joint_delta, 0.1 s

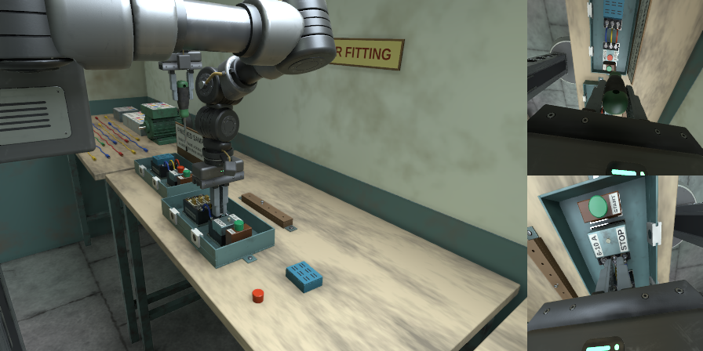R joints 90 3 -116 111 -65 -9 102, 389 -48 889, 0 0 -100, -100 -8 0, 8. L joints 130 36 -126 129 -63 18 -95, 426 259 1112, 1 1 -100, 100 -5 1, 34. Torso joints 804. Camera 73 -736 1272, 50 78 -36, 85 -53 2

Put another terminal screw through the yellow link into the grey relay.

R499502499497501501496493 L500500500499500501500467
